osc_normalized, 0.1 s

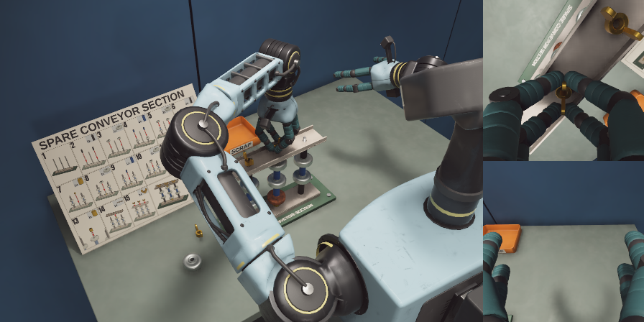R 585 -271 284, 90 8 -44, 9 -100 -1, 112, tips 19 -66 131, 19 66 131, -19 66 131, -19 -66 131. L 494 23 242, 0 0 -100, 77 64 0, 0, tips 18 8 130, 19 -7 131, -19 -8 131, -19 7 131. Base. Camera -214 439 941, 67 -30 -68, -44 -90 -4

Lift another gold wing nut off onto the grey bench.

[0.000, 0.000, 0.000, 0.000, 0.000, 0.000, -1.00, 0.000, 0.000, 0.000, 0.000, 0.000, 0.000, 0.000, 0.000, 0.000, 0.000, 0.000, 0.000, 0.002, -0.001, 0.005, 0.000, 0.000, 0.000, 1.00, 0.000, 0.000, 0.000, 0.000, 0.000, 0.000, 0.000, 0.000, 0.000, 0.000, 0.000, 0.000, 0.000, 0.000, 0.000]
